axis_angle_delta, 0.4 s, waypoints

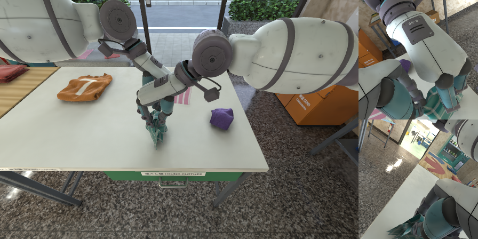R 534 77 940, 1 14 -99, 0 99 14, 0, tips 21 47 154, 29 65 155, 6 65 155. L 610 75 940, -14 14 -98, 3 99 14, 0, tips 19 -47 152, 31 -61 154, 6 -55 151. Base. Head 0 48. Camera 246 0 1270, 67 0 -74, 0 -100 0

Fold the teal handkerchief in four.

right position: 0.0 -1.7 -2.4; rotation: 1.00 0.00 0.01 5.5; gripper: 0.0; thumb: 0.4 3.6 -1.6; index: 0.0 -2.3 -1.1; middle: 0.1 -1.2 -0.6
left position: 0.2 -1.7 -2.3; rotation: 1.00 -0.06 -0.08 5.5; thumb: 0.6 -2.9 -1.3; index: -0.3 2.2 -1.1; middle: 0.0 0.4 -0.2
base: 0.0 0.0 0.0
